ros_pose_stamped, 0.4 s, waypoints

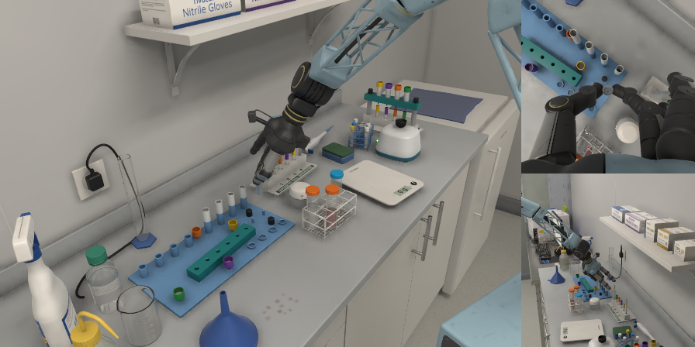R 744 233 1036, 31 40 -87, 80 -60 1, 12, tips 0 -20 175, 30 105 171, 0 15 178, -30 108 170. Base. Camera -106 710 1592, 76 -43 -50, -52 -85 -5
pose: {position: {x: 0.7441, y: 0.2326, z: 1.0362}, orientation: {x: -0.863, y: -0.433, z: -0.233, w: 0.112}}
gripper: {position: 0.0117}
thumb: {thumb_x: 0.0000, thumb_y: -0.0196, thumb_z: 0.1752}
index: {index_x: 0.0303, index_y: 0.1053, index_z: 0.1709}
middle: {middle_x: 0.0000, middle_y: 0.0153, middle_z: 0.1777}
ring: {ring_x: -0.0303, ring_y: 0.1080, ring_z: 0.1701}
base: {forward: 0.0000, left: 0.0000, turn_left: 0.000}

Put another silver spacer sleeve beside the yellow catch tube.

pose: {position: {x: 0.8056, y: 0.1381, z: 1.0814}, orientation: {x: -0.850, y: -0.459, z: -0.230, w: 0.119}}
gripper: {position: 0.0000}
thumb: {thumb_x: 0.0000, thumb_y: -0.0121, thumb_z: 0.1725}
index: {index_x: 0.0303, index_y: 0.0953, index_z: 0.1759}
middle: {middle_x: 0.0000, middle_y: 0.0023, middle_z: 0.1719}
ring: {ring_x: -0.0303, ring_y: 0.1014, ring_z: 0.1732}
base: {forward: 0.0001, left: 0.0000, turn_left: 0.000}
